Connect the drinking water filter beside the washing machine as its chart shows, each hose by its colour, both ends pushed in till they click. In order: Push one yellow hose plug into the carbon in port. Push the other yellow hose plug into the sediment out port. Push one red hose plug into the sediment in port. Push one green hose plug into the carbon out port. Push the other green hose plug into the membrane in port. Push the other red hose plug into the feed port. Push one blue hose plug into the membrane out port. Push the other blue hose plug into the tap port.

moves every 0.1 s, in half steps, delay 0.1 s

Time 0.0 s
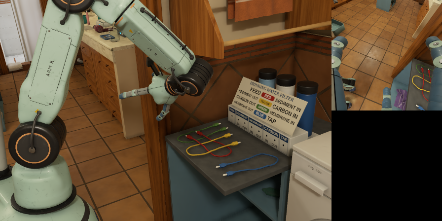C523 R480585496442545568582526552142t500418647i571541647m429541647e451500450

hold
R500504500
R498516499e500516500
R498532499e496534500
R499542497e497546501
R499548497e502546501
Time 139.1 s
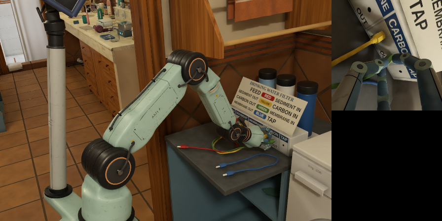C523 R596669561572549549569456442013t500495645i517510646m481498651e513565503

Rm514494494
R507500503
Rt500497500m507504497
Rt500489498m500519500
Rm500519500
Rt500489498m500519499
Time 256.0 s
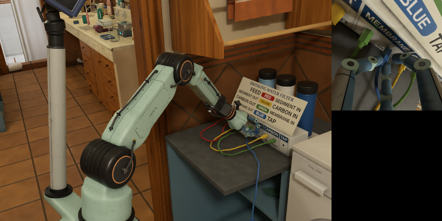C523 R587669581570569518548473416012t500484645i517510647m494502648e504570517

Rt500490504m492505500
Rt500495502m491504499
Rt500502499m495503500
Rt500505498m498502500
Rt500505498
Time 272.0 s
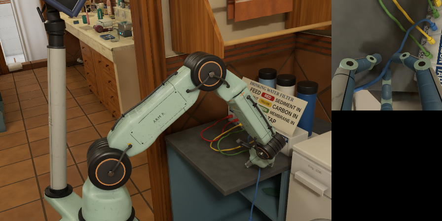C523 R579674532504570571588464531022t500481647i517510647m484509647e524562479

hold
Rt500504500m503499500
Rt500511500m509495500
hold
hold
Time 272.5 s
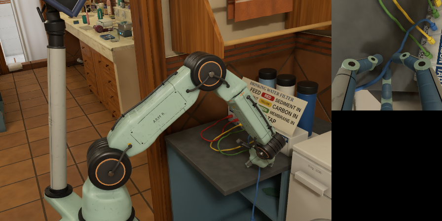C523 R579674532504570571588464531017t500485647i517510647m486508647e524562479

hold
Rt500501500
hold
hold
hold
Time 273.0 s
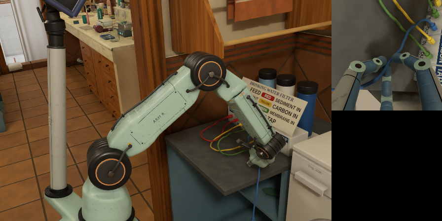C523 R579674532504570571588464531010t500491647i517509647m491505647e524562479

hold
R497488497500502500500
R493476491500504500500
R488470487500504500500
R489466485500506500500
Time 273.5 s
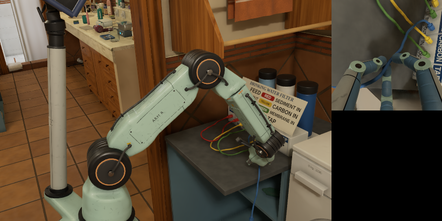C523 R578672531505570571589464529010t500491647i517509647m491505647e522559479

R489460479500508500500
R486458475500508500500
R486456471499508502500
R487456467499510502500
R488454465500512500500
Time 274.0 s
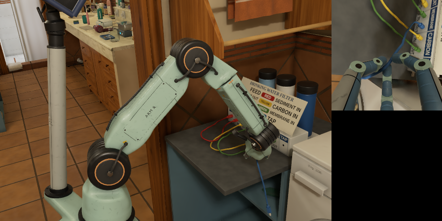C523 R575661525510571570591465523009t500491647i517509647m492506648e514549475

R487452463500512500500
R488452465500510500500
R489450474500508500500
R490452481500508500500
R492462486499506502500
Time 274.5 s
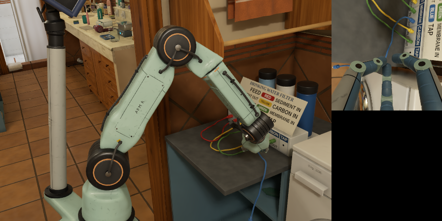C523 R572648516517570569592464513009t500492647i517509647m492505647e503539471

hold
R501496498500500500500
hold
hold
hold
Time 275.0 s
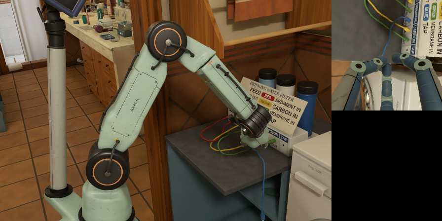C523 R571643514519571568593465511009t500492647i517509647m492505647e499536470

hold
hold
hold
hold
hold
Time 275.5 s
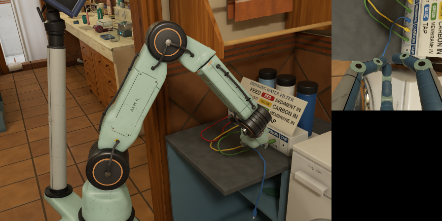C523 R571643514519571568593465511009t500492647i517509647m492505647e499537470

hold
hold
hold
hold
hold
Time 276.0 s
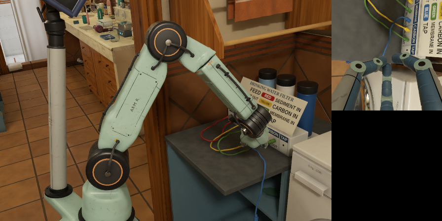C523 R571643514519571568593465511009t500492647i517509647m492505647e499537470

hold
hold
hold
hold
hold
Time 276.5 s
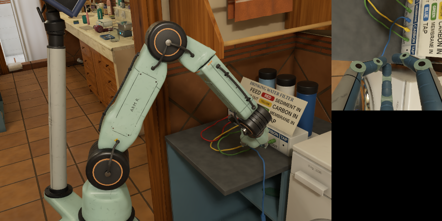C523 R571643514519571568593465511009t500492647i517509647m492505647e499537470

hold
hold
hold
hold
hold
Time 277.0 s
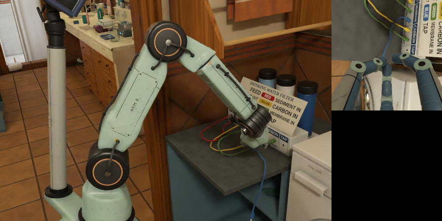C523 R571643514519571568593465511009t500492647i517509647m492505647e499537470

hold
hold
hold
hold
hold
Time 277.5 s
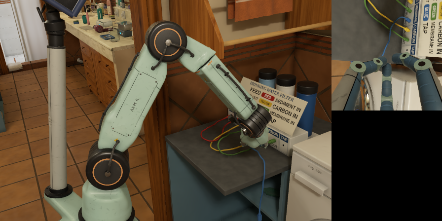C523 R571643514519571568593465511009t500492647i517509647m492505647e499537470

hold
hold
hold
hold
Rt500489500m492505500
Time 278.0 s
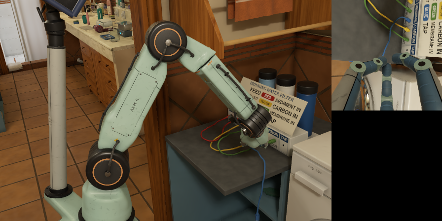C523 R571643514519571568593465511009t500492647i517509647m492505647e499537470

hold
Rm492504500
hold
hold
hold
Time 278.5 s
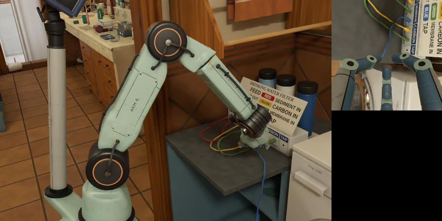C523 R571643514519571568593465511022t500481647i517509647m484509647e499537470

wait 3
R506510502500502500500
R510520506500506500500
R514526508503508499500
R516532508503508499500
R518536509503508499500
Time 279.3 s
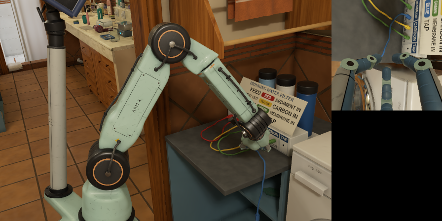C523 R573647515522570568593464507023t500481647i517509647m483509647e501538471

R520540510503508499500
R522542511503508499500
R521544512503508499500
R521544512503510499500
R521544512503510499500
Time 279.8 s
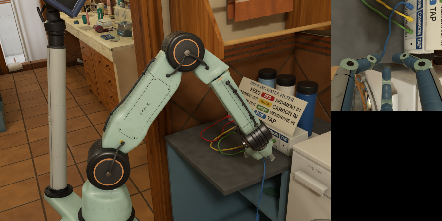C523 R578658518527568568593464500023t500481647i517509647m483509647e510545473

R519544512501506498500
R515544510501504498500
R508540507
R503538503
R502534501
